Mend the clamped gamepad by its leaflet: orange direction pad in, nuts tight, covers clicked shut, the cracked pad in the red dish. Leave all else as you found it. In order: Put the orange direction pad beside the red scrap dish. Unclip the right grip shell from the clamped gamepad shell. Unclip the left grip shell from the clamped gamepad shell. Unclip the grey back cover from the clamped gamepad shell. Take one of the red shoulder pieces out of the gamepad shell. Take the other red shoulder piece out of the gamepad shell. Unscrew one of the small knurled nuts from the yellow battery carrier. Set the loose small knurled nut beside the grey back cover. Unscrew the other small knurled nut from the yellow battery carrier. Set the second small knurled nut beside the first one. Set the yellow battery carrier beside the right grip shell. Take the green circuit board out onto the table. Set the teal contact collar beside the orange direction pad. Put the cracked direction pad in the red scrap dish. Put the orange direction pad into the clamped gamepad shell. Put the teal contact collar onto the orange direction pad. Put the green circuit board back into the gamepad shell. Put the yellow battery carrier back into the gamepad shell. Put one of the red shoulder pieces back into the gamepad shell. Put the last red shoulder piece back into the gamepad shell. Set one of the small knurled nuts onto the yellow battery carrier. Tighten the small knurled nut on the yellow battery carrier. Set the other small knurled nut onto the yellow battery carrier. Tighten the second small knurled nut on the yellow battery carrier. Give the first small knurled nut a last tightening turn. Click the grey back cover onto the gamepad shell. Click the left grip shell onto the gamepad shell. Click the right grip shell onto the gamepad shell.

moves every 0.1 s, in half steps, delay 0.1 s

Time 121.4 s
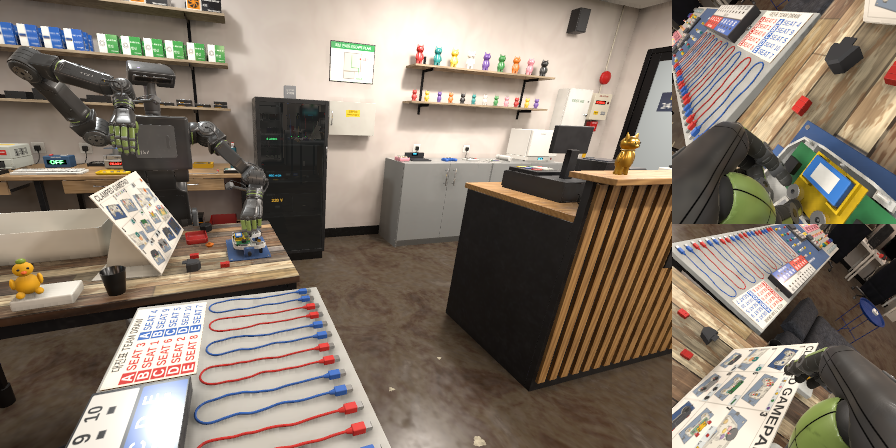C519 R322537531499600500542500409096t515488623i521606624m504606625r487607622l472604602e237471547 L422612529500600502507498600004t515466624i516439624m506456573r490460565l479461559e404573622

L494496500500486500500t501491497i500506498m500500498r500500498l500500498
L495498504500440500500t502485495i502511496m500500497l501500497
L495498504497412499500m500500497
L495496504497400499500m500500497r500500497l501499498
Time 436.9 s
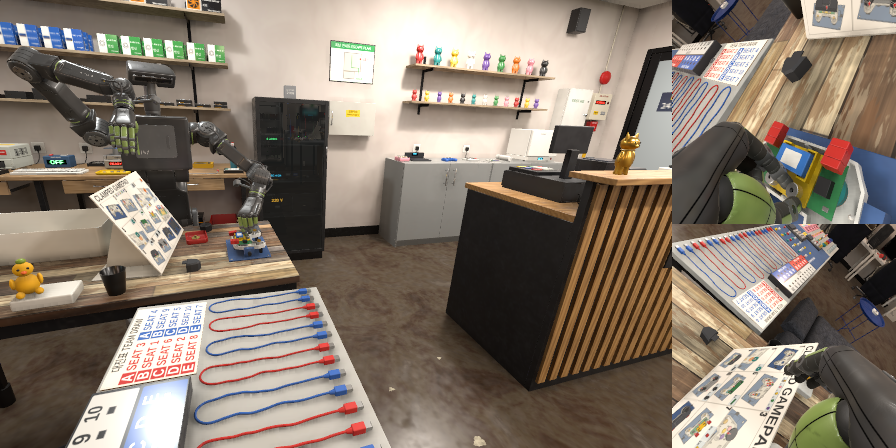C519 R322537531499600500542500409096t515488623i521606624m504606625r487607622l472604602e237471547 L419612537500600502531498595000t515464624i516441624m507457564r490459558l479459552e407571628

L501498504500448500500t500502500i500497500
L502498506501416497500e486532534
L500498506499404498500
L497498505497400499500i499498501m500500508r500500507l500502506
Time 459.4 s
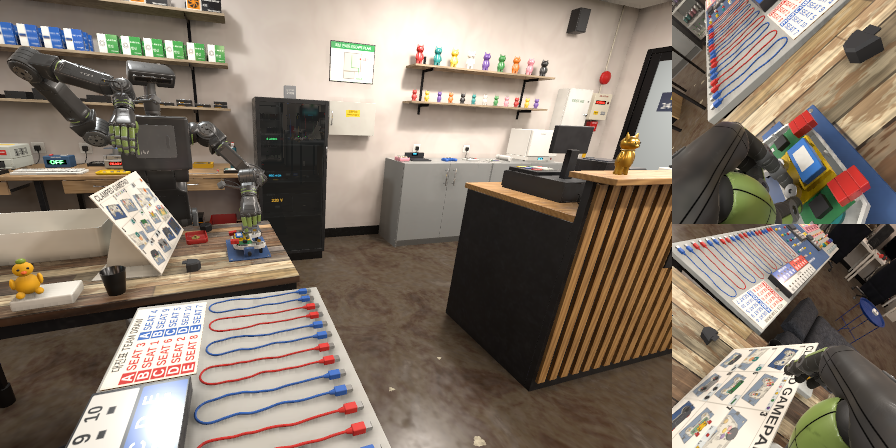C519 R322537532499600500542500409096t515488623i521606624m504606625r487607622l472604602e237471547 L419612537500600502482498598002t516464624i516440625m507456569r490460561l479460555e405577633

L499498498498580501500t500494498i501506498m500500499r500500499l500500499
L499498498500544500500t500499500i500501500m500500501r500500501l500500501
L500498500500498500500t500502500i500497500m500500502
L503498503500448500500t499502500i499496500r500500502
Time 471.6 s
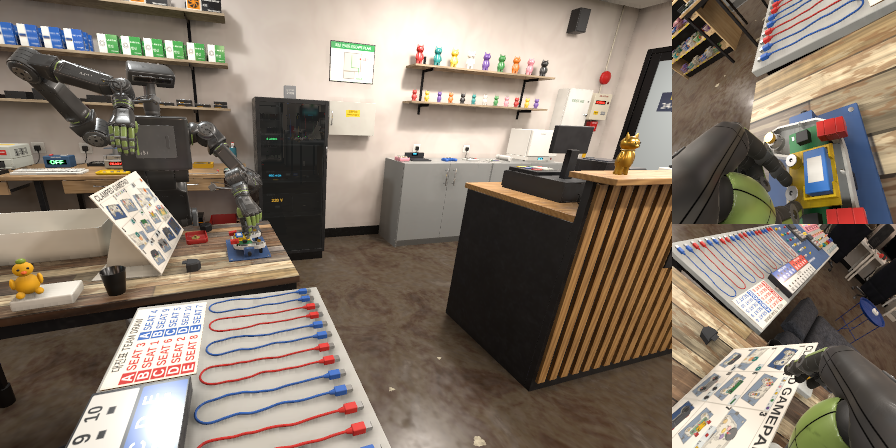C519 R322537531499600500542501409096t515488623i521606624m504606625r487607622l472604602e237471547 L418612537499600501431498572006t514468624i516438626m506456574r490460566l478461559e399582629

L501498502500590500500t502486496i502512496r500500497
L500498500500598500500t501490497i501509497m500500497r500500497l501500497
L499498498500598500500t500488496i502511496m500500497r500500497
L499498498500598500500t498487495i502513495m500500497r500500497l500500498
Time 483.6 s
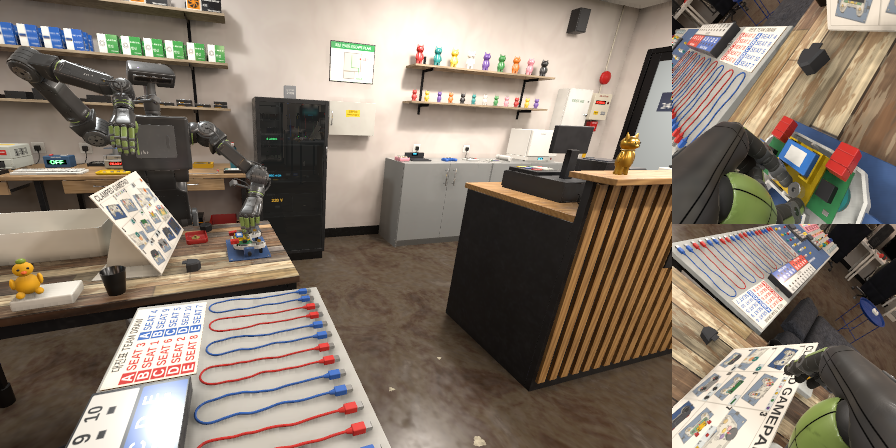C519 R322537531499600500542500409096t515488623i521606624m504606625r487607622l472604602e237471547 L420612537499600501503499600005t517467623i516438624m507456566r490459559l478459554e406575632

L492496503499396498500t498496500i500502500m500500507r500501506l501501505
L494496500499408498500t499491498i501507498m500500502r500500502l501500501
L494496500499448498500t501487496i502513496m500500497r500500497
L496494499501498497500t502487496
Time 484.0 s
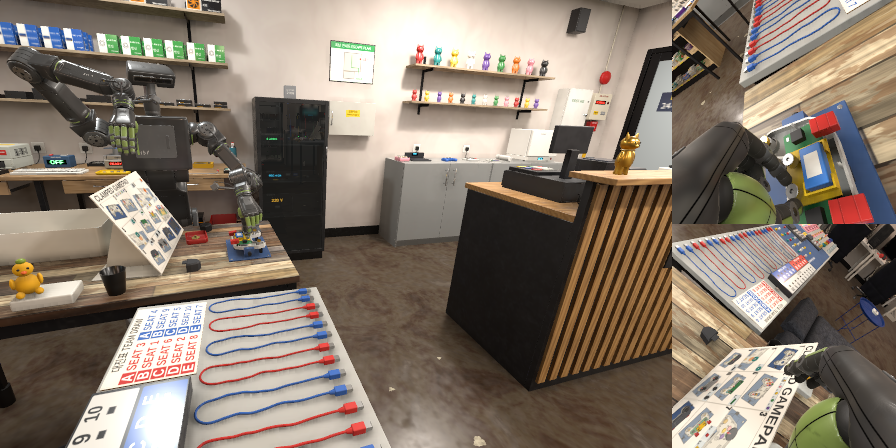C519 R322537531499600500542500409096t515488623i521606624m504606625r487607622l472604602e237471547 L419612538499600501436498576003t515465624i516439624m507456572r490460564l479461558e398583629

L497496499502550499500i501510497m500500497r500500497l500500498
L499496498500586500500t503488496m500500497r500500497l500500498
L499496498500600500500m500500497l500500498
L497498497501602502500t501487496i502511497m500500497r500499497l500499498
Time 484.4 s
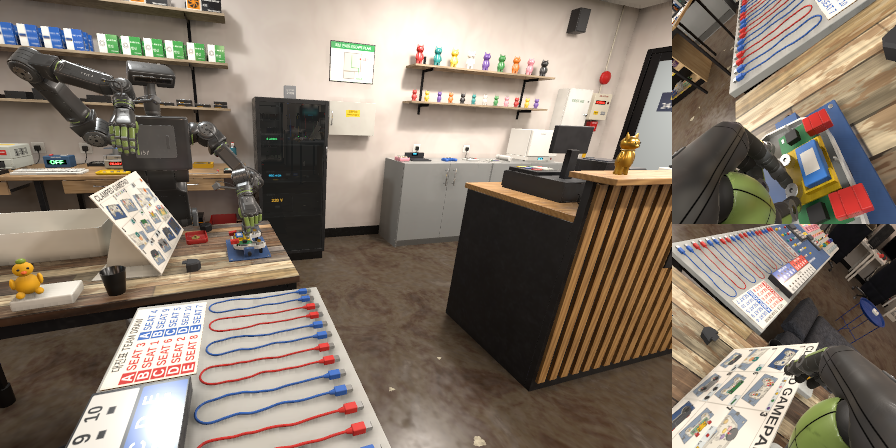C519 R322537531499600500542500409096t515488623i521606624m504606625r487607622l472604602e237471547 L419612538500600502459498591000t516464623i516441624m507456568r490460560l479460555e401581632

L494498496501600502500e516470473
L495498497498590501500t498491497i501508497r500500499
L497498497498554501500t499497499i501502499m500500501r500501501l500501500
L497498499500508500500t500501500i500498500l500501501
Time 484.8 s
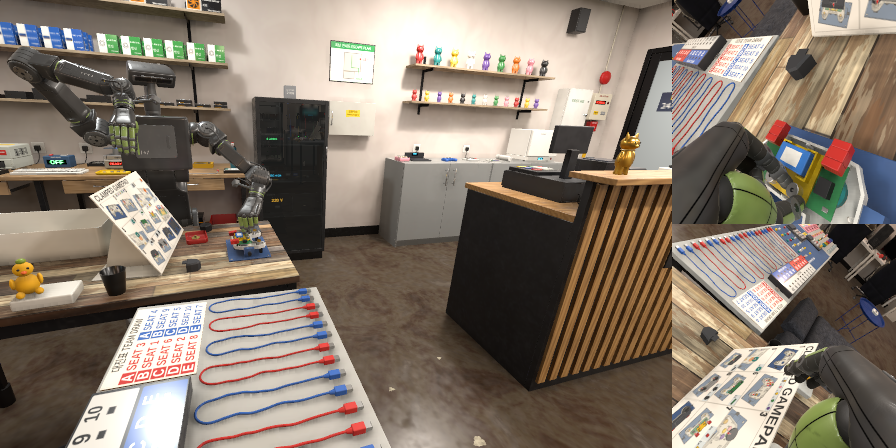C519 R322537531499600500542500409096t515488623i521606624m504606625r487607622l472604602e237471547 L419612537500600501528499596001t518464624i516441624m507456565r490459557l478459553e406574629

L497498503500456500500
L500498506500418500500i500497500
L499498509500402500500i500499500
L496496506500400500500t498501500i499497501m499500508r500500507l501501506
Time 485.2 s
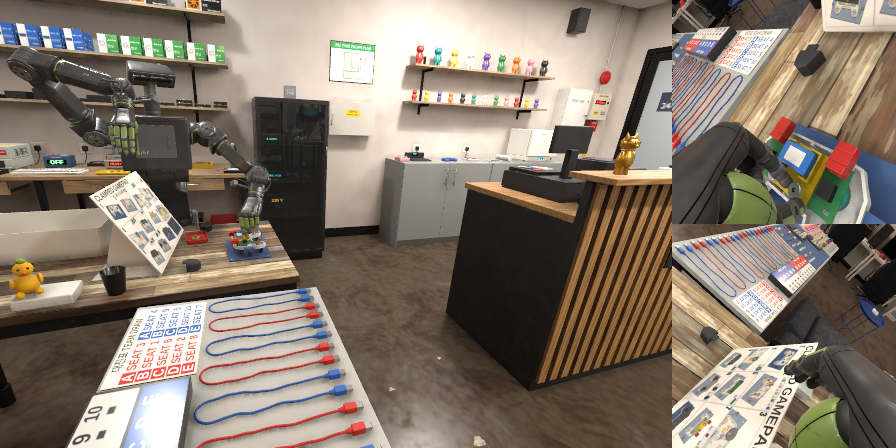C519 R322537531499600500542500409096t515488623i521606624m504606625r487607622l472604602e237471547 L420612537500600501505499600004t517466624i516439624m507456566r490460559l478460553e405575632

L492496503499398498500t498497499i500501500m499500507
L492496501499402498500t499490497i501507498m500500503r500499503l501500502
L494496500499438498500t501485495i502513496m500500497r500500497l501500497
L496494499499484498500r500500497l501500497
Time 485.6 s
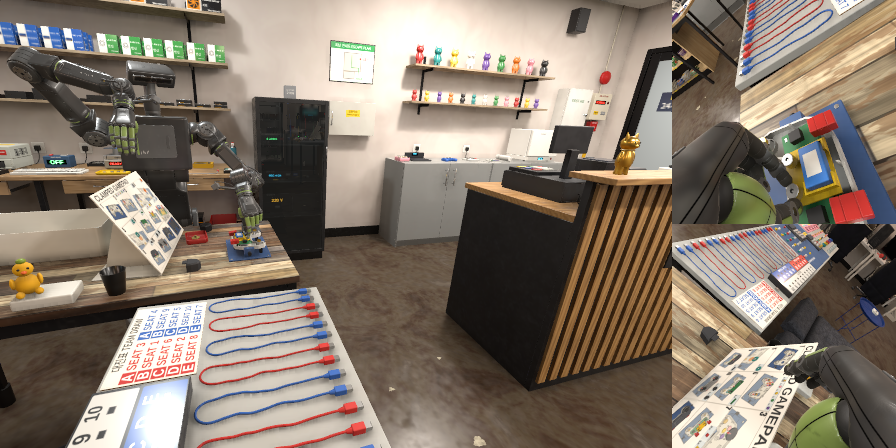C519 R322537531499600500542500409096t515488623i521606624m504606625r487607622l472604602e237471547 L419612538498600502438498578002t514465624i516439624m506457573r490460565l479461559e399582630

L497496499499538498500m500500497r500500497l500500498
L497496499500580500500t504487496m500500497r500500497l500500498
L497496499500598500500m500500497
L497498497500602500500m500500497r500500497l500499498
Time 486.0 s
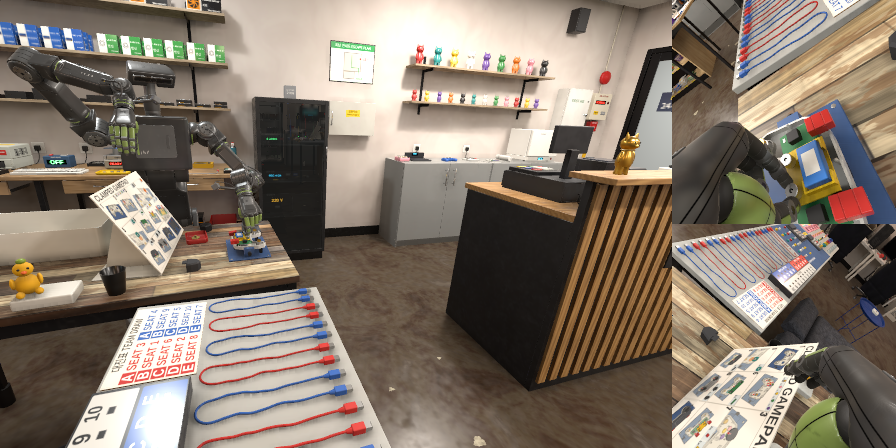C519 R322537531499600500542500409096t515488623i521606624m504606625r487607622l472604602e237471547 L419612538499600502455498589000t515463623i516441624m506456568r491460560l479461555e402580632

L497498497501602502500t500487496i502510497m500500497l500499498e516472480
L494498496499596503500t498490497i501508498
L492496496499562503500t498496499i500503499m500500501r500500501l500501500
L492496501500520500500t501502500i500498500l500501501
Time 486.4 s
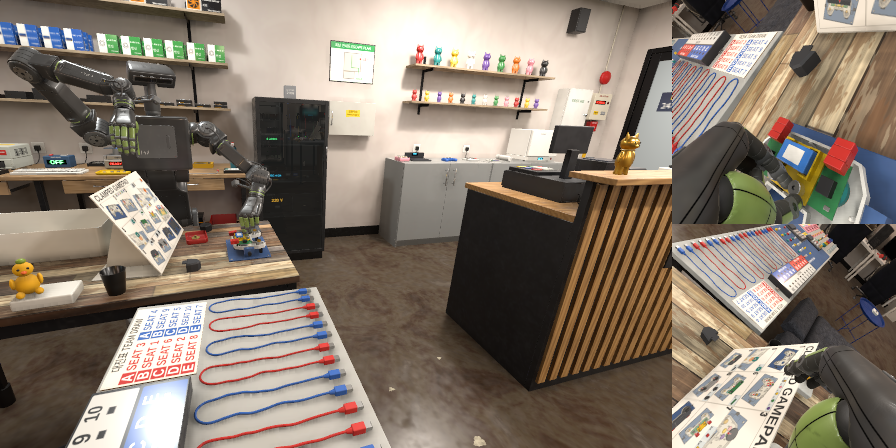C519 R322537531499600500542500409096t515488623i521606624m504606625r487607622l472604602e237471547 L420612537500600501526499596000t516462623i516441624m507456565r491460558l479460552e406573629

L495498504500468500500t502503500i500496500
L500498506500426500500
L500498506500406500500i500499500
L498498507499402498500t499502500i499497501m500500506r500500504l501500504
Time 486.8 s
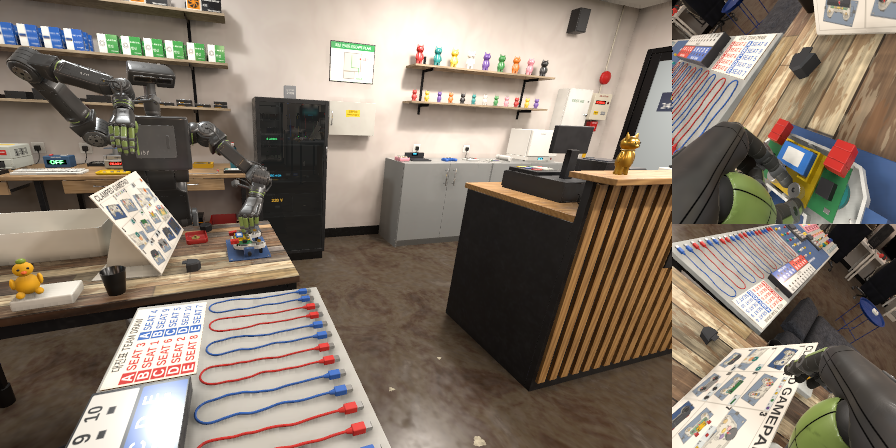C519 R322537531499600500542500409096t515488623i521606624m504606625r487607622l472604602e236471547 L420612537500600501510499599004t516466624i516439624m507456566r491460559l478461553e406574631

L493498504499400498500t498499500i499498501m500500508r499500507l500500506
L490496501499398498500t499493498i500503499m500500505r499499504l500500504
L492496501499426498500t500488497i501509498m500499498r499499499l500499499
Lt502486496i502512497m500500497r500500497l501499497
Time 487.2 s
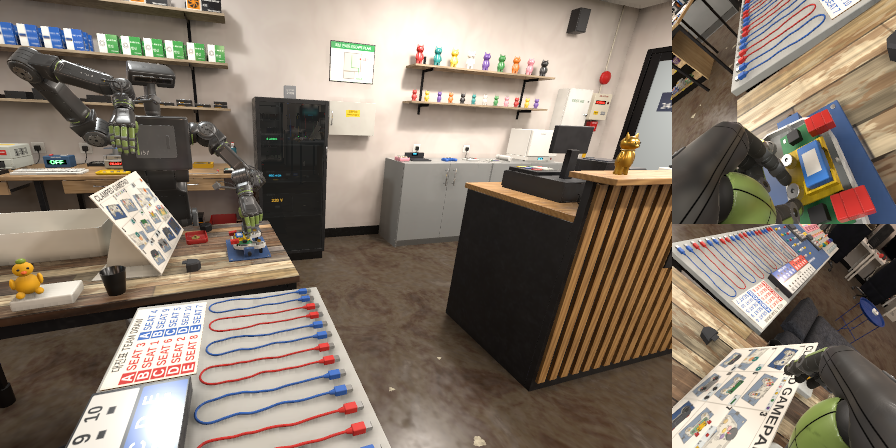C519 R322537531499600500542500409096t515488623i521606624m504606625r487607622l472604602e237471547 L419612538499600502441498581004t515466624i515437625m507457573r490460564l478461558e401581631

L497496499i502509497m500500497r500500497
Lt504486496i502510497m500500497r500500497l501499498
Ll500499498
Lm500500497r500499497l500500498
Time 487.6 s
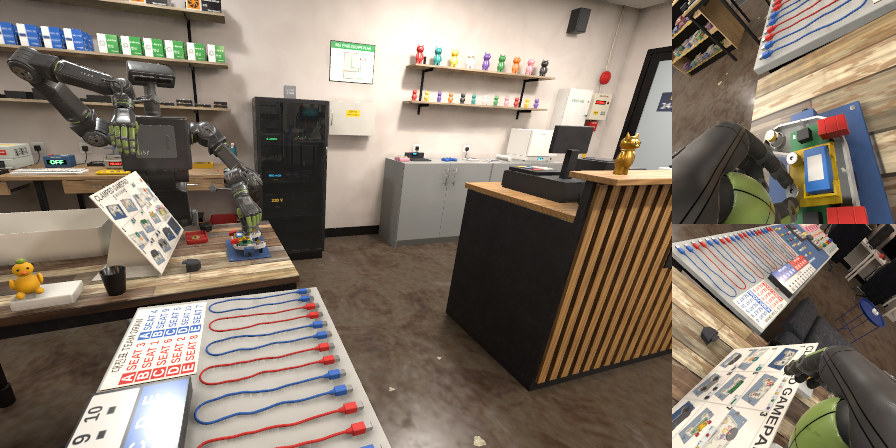C519 R322537531499600500542500409096t515488623i521606624m504606625r487607622l472604602e237471547 L419612538499600501430499572000t513464623i517441624m507456569r490459561l479460555e399582629

L496496499500502500500m500500497r500499497l500500498
L497496499500530500500
L497498499500570500500m500500497r500499498l500499498
L497498497500594500500
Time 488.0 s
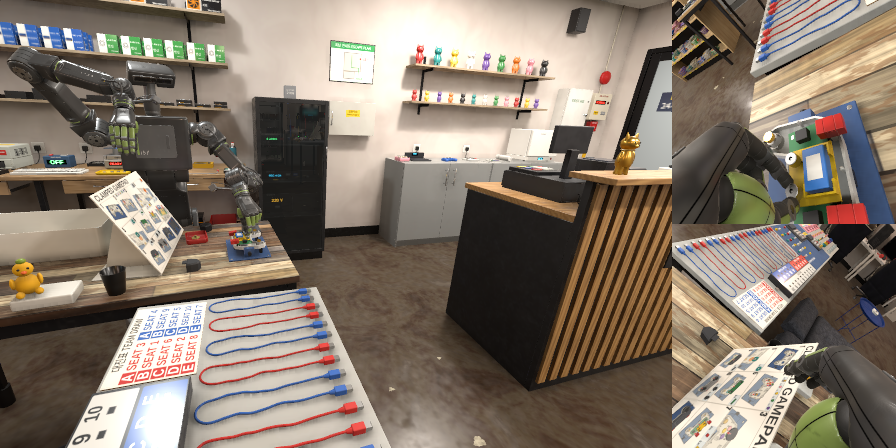C519 R322537531499600500542500409096t515488623i521606624m504606625r487607622l472604602e237471547 L419612538499600502437498577000t513463624i517441624m507456565r490459558l478460553e400581630

L497498497501600502500t503485495i501511496m500499498r500499499
L497498497501598502500
L494498496500596500500t499486495r500499499
L492498496498578501500t498492497i501506498
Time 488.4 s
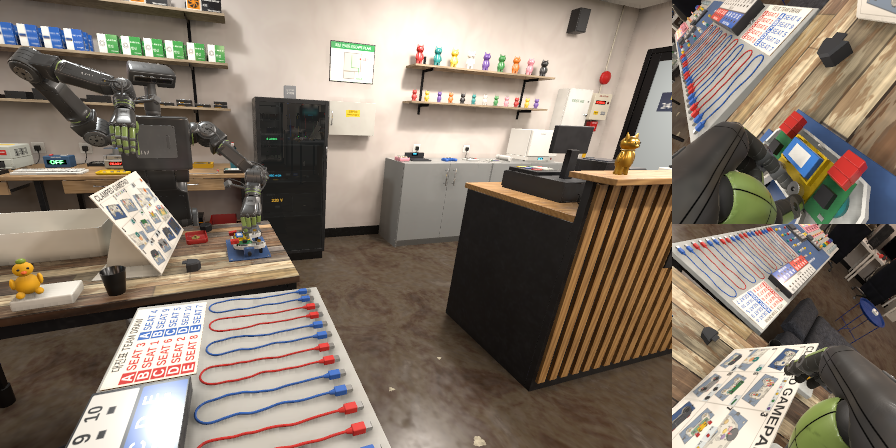C519 R322537531499600500542500409096t515488623i521606624m504606625r487607622l472604602e237471547 L420612537500600502502498600000t518463624i516441624m507455563r490458556l478459551e407573633

L493498498499540503500t499499500i500501500m500501500r500501500
L496498499501492502500t499502500i500498500
L499500503502444499500t499502500i500496500
L502500506501414497500e484534533
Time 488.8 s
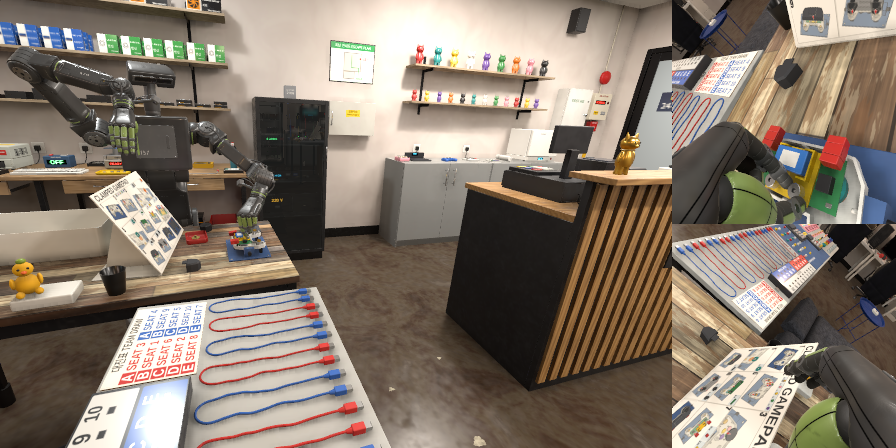C519 R322537531499600500542501409096t515488623i521606624m504606625r487607622l472604602e237471547 L419612536499600501531500595003t519466625i516440624m507456563r490458556l478459551e408571629

L498498507499404498500i500499500r500499500
L496496506500402500500t497501500i499496501m499500512r500501510l501502508
L493496504499400498500t498494499i500501500m499500511r500501509
L492496501499410498500t499490497i501507498m500500505r500501504l501501504
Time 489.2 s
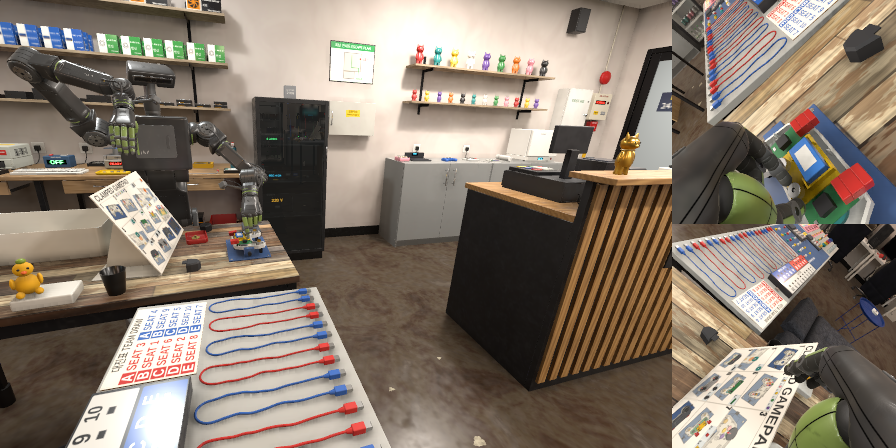C519 R322537531499600500542500409096t515488623i521606624m504606625r487607622l472604602e237471547 L419612538499600502466498594006t517467624i516437624m507457565r490459558l478459553e404578633

L494496500499448498500t501485495i502513496m500500497r500500497l500500498
L496496499499496498500t502486495m500500497r500500497l501500497
L497498499502548499500t503486495i501509497m500500497r500500497l501500498
L499498498503584501500m500500497r500500497l501499498
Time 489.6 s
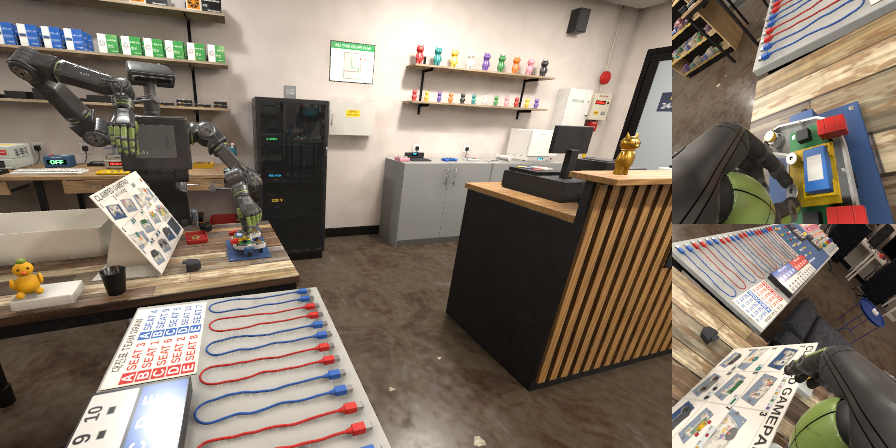C519 R322537531499600500542501409096t515488623i521606624m504606625r487607622l472604602e237471547 L418612538499600501433499574000t514464623i516440624m506457569r490460561l479461556e399582630

L499498498500598500500l500500498
L499498496500598500500t501489496i501507498m500500497r500499497l500500498
L497498497501596502500t500488496i502509498m500500497l500500498
L495498497501592502500t500490497i501507498m500500498
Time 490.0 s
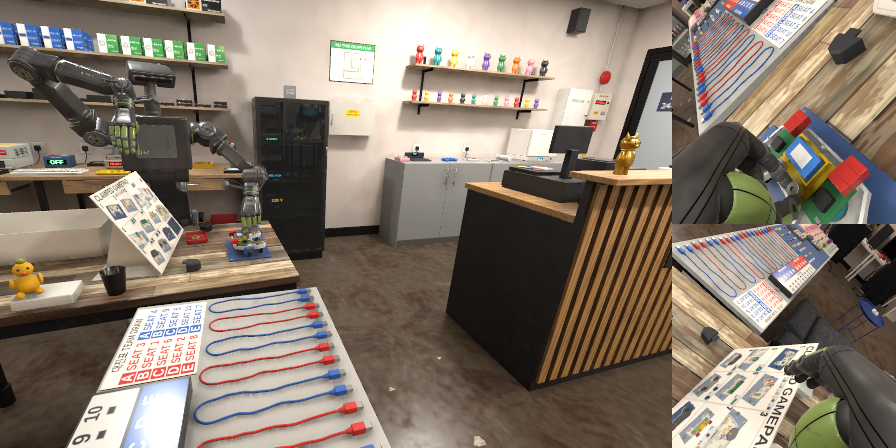C519 R322537532499600500542500409096t515488623i521606624m504606625r487607622l472604602e237471547 L419612537500600502493498600000t516463623i516440624m507457566r491459558l479460553e406575633

L493496498498560501500t499496499i500502499m500500501r500500501l500500501
L491498499t500502500i500498500r500501501
Lm500500502
Lt502502500
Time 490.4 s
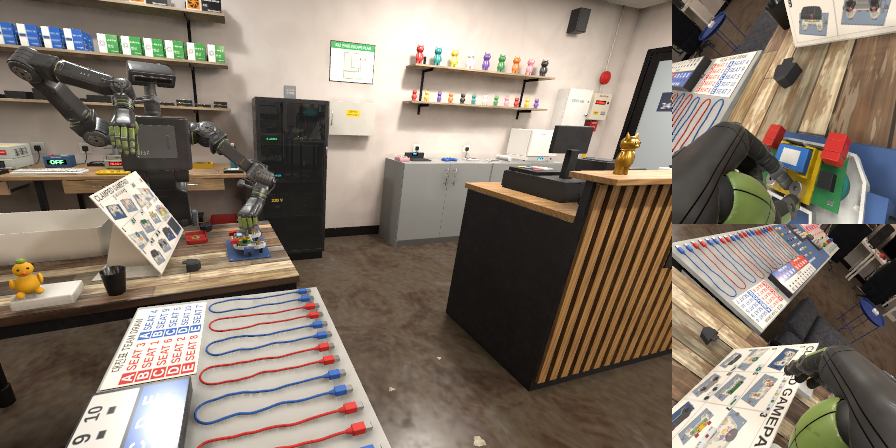C519 R322537531499600500542501409096t515488623i521606624m504606625r487607622l472604602e237471547 L420612536500600500536500593000t514463623i516441623m507457565r491459558l479460553e408571628

Lt502500500i500499500
hold
L498498501502496499500t503498500i500501500
L499498503502468499500t503497500
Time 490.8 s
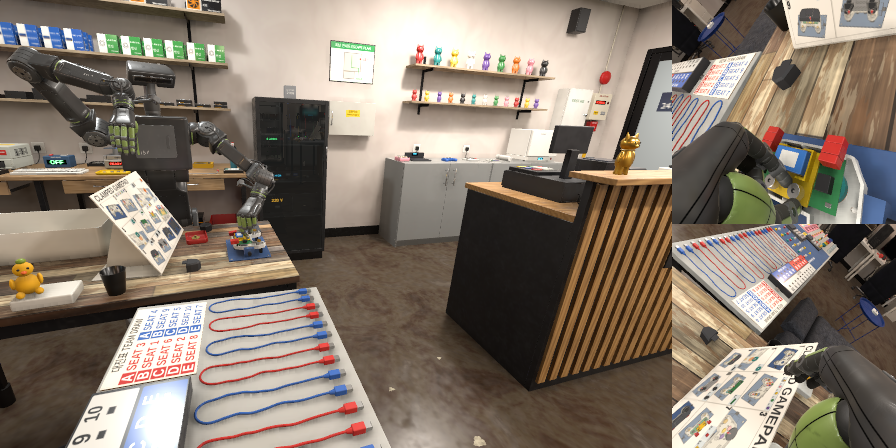C519 R322537531499600500542500409096t515488623i521606624m504606625r487607622l472604602e237471547 L419612536500600500536500593003t514465623i516439624m507457566r491460559l479460553e408571628

L502498506500436500500
L500498506500420500500i500502499
L497496505500418500500t501504501i499498502m500500505r499500505l500501504
L492496501499416498500t500505501
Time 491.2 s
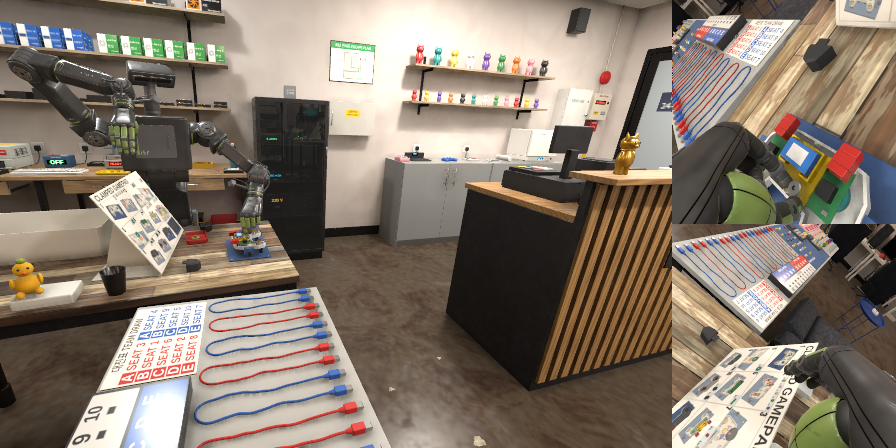C519 R322537531499600500542500409096t515488623i521606624m504606625r487607622l472604602e237471547 L420612537499600502498498600001t516464624i516440624m507457566r491460559l479460553e407573633

L487496498497420499500t500497499i500499500m500500507r500500506l500500505
L489498499497448499500t501477492i503517493m500500502r500500502l500499501
L496498499499484498500t503463483i506531484m500499498r500499498l501499498
L498498501502514499500t505460479i507534481m500500497r500500497
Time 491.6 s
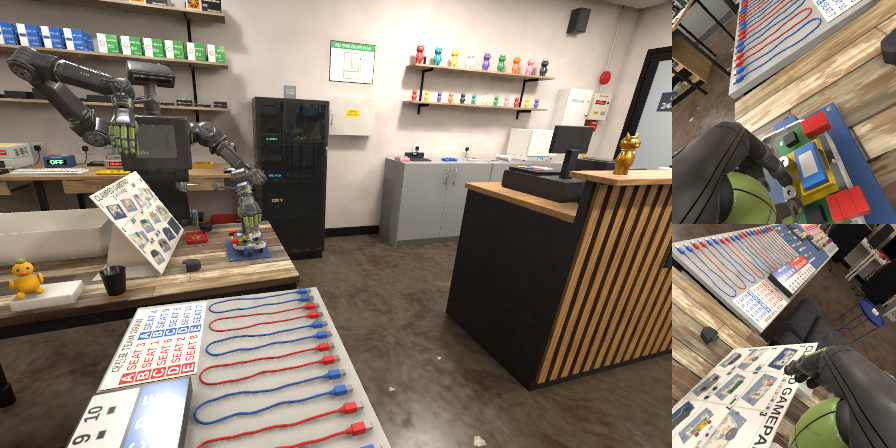C519 R322537531499600500542500409096t515488623i521606624m504606625r487607622l472604602e237471547 L418612537499600501448499586001t515464624i516440624m507457573r490460565l478461558e403578633

L500498500502534499500m500500497r500500497
L500498500500544500500m500500497r500500497l500500498
L500498500500548500500t504465482i506530485l500500498
L499498498500548500500t504462479i507533482m500500497r500500497l500499498
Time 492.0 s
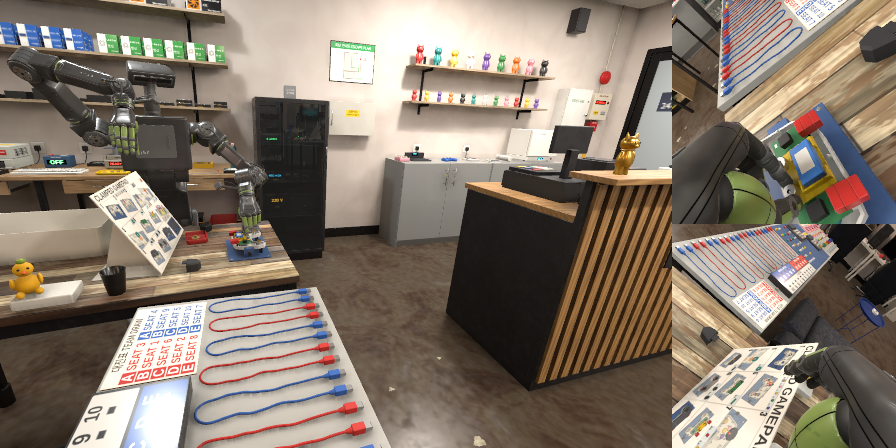C519 R322537531499600500542500409096t515488623i521606624m504606625r487607622l472604602e237471547 L418612537500600502466498594000t517462624i516441624m507456569r490460561l479460555e405576634

L497498499500544500500t501469485i505527487
L496498499500528500500t498488496i502511496m499500500r500499500l501500500
L496498499498508501500t497501500i500499500m500500502r500500502l500501501
L501498502498476501500t497503500i500497500
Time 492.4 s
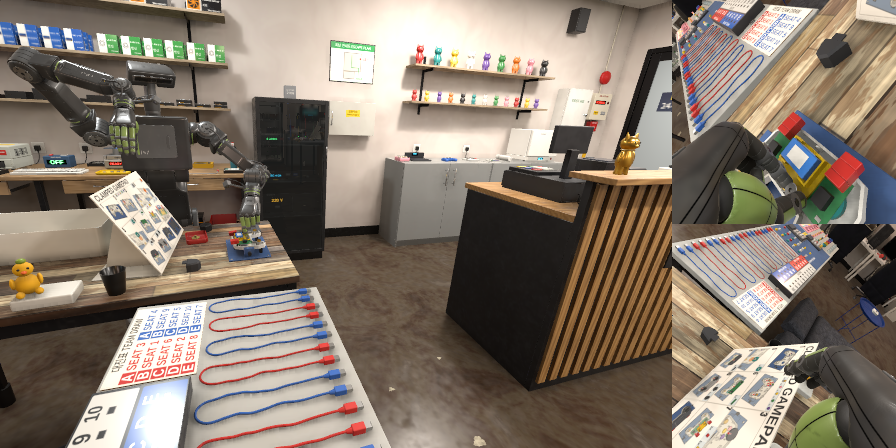C519 R322537531499600500542500409096t515488623i521606624m504606625r487607622l472604602e237471547 L419612537500600502494498600000t521462624i516440624m507456566r490460559l479459553e408573634

L505498503500448500500t497500500i500500499r500500501
L501498502500434500500t497500500i500499500
L491496499500434500500t495500500i499500502m499500506r500500506l501501505
L490496497499458498500
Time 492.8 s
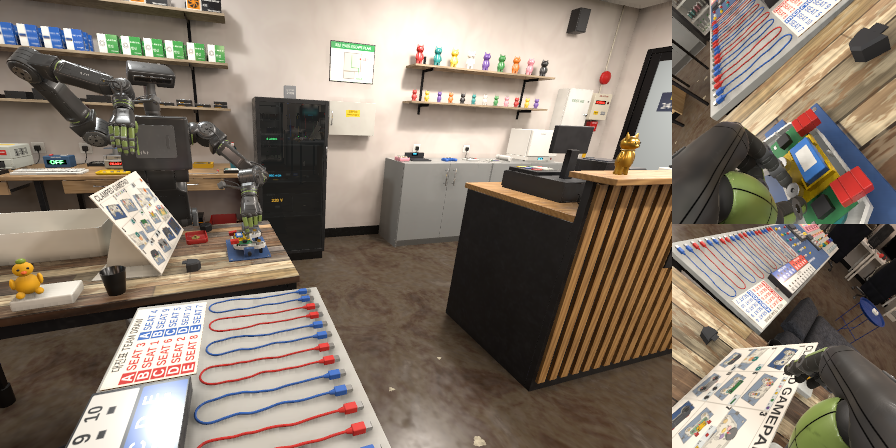C519 R322537531499600500542500409096t515488623i521606624m504606625r487607622l472604602e237471547 L419612538499600501464498593004t519466625i516439624m507456568r490459560l478460554e406576634

L493498498499488498500i500502501
L498500501500516500500t500493498i501505498
L499500503503534501500t502479492i503519492m500500498r500500498l500499499
L499500503502544499500t504468486i505528486m500500497r500500497l500500497
